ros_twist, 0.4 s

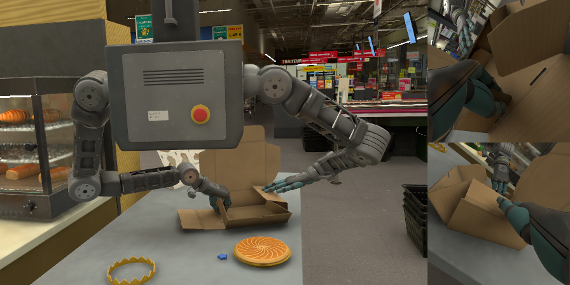R 404 -333 862, 2 30 -95, 5 95 30, 30, tips 55 104 74, 27 144 97, 5 155 100, -17 145 97. L 368 -71 843, 37 -4 -93, -19 98 -12, 0, tips 15 -39 124, 21 -53 125, 5 -52 125, -12 -53 121. Base. Camera -947 -169 1344, 98 9 -17, 8 -100 -4

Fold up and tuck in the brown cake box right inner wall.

right_twist: {linear: {x: -0.001, y: 0.001, z: -0.015}, angular: {x: 0.00, y: 0.00, z: 0.00}}
right_gripper: {position: 0.029}
right_thumb: {thumb_x: 0.000, thumb_y: 0.000, thumb_z: 0.000}
right_index: {index_x: 0.001, index_y: 0.000, index_z: -0.003}
right_middle: {middle_x: -0.001, middle_y: 0.001, middle_z: 0.002}
right_ring: {ring_x: 0.000, ring_y: 0.000, ring_z: 0.000}
left_twist: {linear: {x: -0.002, y: -0.001, z: 0.006}, angular: {x: 0.00, y: 0.00, z: 0.00}}
left_gripper: {position: 0.000}
left_thumb: {thumb_x: 0.000, thumb_y: 0.000, thumb_z: 0.000}
left_index: {index_x: 0.000, index_y: 0.000, index_z: 0.000}
left_middle: {middle_x: 0.000, middle_y: 0.000, middle_z: 0.000}
left_ring: {ring_x: 0.000, ring_y: 0.000, ring_z: 0.000}
cmd_vel: {linear: {x: 0.000, y: 0.000}, angular: {z: 0.000}}
